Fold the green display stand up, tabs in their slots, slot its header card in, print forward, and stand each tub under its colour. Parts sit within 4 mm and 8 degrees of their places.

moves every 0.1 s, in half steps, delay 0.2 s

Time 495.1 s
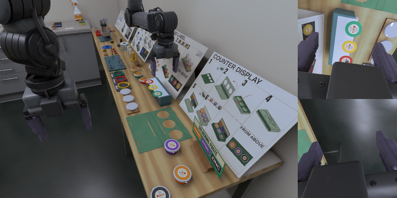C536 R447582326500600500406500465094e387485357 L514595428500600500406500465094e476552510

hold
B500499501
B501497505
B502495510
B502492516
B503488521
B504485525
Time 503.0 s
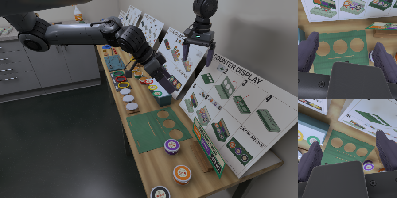C536 R548582427500600500583500444094e557485360 L516591392561579501506496400094e397545411

L468534493496508511500e503482525
L479520497497504508500e502490514
L490510498e502496505
hold
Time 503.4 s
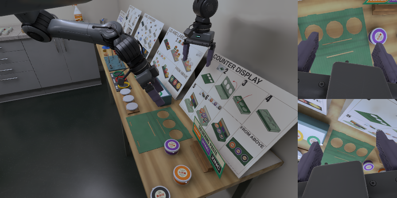C536 R548583427500600500583500444094e557485360 L507602388552585491497491400094e398540420

L500500500
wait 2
R501500497500498500500
R503502492499494498500
R507506481500486496500
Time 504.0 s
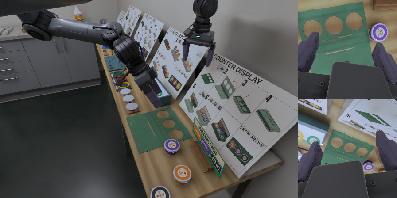C536 R548582427500600500583500444094e557485360 L507602388551586491497491400094e398540420

R510510469500478496500
R512514455499472494500e529488472
R508516441499464494500e534486469
R504520428498458495500e538488458
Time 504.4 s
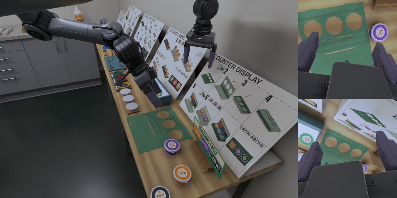C536 R549584422503600500589497455094e561484356 L507602388551586491497491400094e398539420

R500520417497456497500e538488454
R493518407495456498500e537486450
R485518399496456500500e537486446
R477516396495456504500e534488445
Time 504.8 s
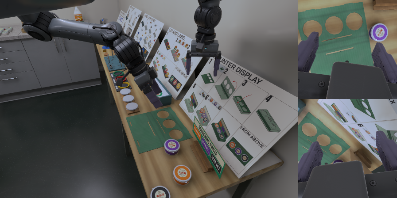C536 R550588405507600500599493486094e570481346 L507602388551586491497491400094e398540420

R472512399496460506500e528490450
R467506407496466506500e526490451
R466502416497472508500e521492455
R470500434497478508500e516490467
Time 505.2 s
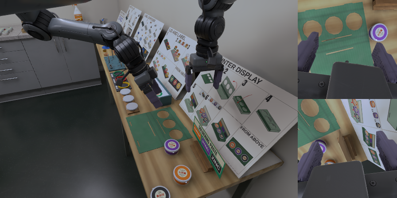C536 R544591383505600499598496518094e576478334 L507602388551586491497491400094e398540420

R478498453498484505500
R486498474499492503500
R494500487
hold
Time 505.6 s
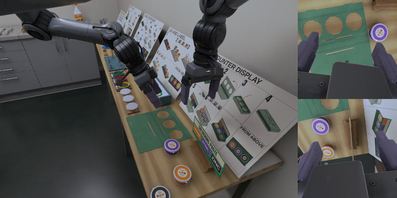C536 R538591370500600498594500533094e579477328 L507602388551586491497491400094e398539420

hold
hold
R498510501e500508500 L500508500e501510502
R500524500500498500500e500524500 L500524500e501524502
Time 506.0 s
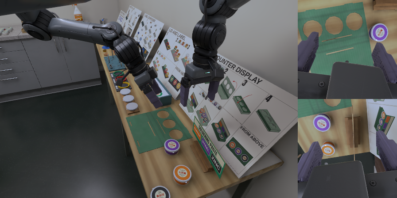C536 R538591369500600498594501533094e579477328 L507602388551586491497491400094e398539420

R500534500e500534500 L499536498e500536500
R500534500e500534500 L500534500e500536500
R500526500e500526500 L500524500e500528500
hold
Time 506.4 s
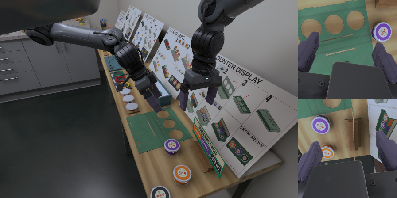C536 R538598369500600498594501534094e579484328 L507609388551586491497491400094e398546420

hold
L501500502
hold
hold
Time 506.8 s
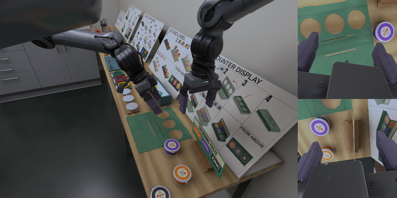C536 R538599369500600498594501534094e579485328 L507610388551586491497491400094e398547420

R497496503503500501460 L507518510500492513460
R494494505505500502460 L514534522500486524460
R499496503504498500460 L522538523500482529460
L516538526500482529500
